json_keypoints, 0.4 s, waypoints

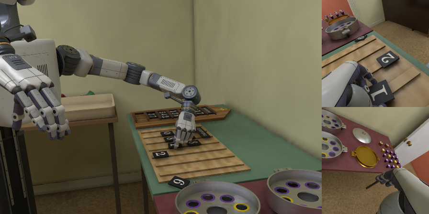R 516 -353 323, 0 0 -100, 100 0 0, 96, tips 15 -12 123, 21 106 124, 4 106 125, -13 107 122, -28 104 102. L 485 347 25, -31 -16 -94, -44 90 -1, 27, tips 15 -17 124, 15 -75 125, 6 -44 74, -10 -40 65, -21 -39 59. Base. Camera 959 -744 488, -43 87 -25, 90 43 -5
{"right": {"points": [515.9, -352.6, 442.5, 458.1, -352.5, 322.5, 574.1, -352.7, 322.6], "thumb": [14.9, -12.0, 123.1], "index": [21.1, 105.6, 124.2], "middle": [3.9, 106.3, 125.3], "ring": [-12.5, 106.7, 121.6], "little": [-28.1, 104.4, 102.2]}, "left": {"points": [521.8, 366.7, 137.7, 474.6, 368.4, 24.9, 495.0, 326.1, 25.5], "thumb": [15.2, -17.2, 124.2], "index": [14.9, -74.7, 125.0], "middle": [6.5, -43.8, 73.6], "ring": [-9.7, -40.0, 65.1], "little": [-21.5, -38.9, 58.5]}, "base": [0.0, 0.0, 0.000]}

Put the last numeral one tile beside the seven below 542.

{"right": {"points": [515.8, -352.5, 442.7, 457.9, -352.4, 322.7, 573.9, -352.6, 322.8]}, "left": {"points": [493.4, 401.3, 171.6, 449.2, 397.7, 59.0, 462.8, 368.7, 59.1], "thumb": [15.2, -24.1, 123.4], "index": [15.8, -67.7, 124.0], "middle": [6.5, -43.8, 69.4], "ring": [-9.7, -40.0, 60.9], "little": [-20.5, -39.5, 54.6]}, "base": [0.0, -0.1, 0.000]}
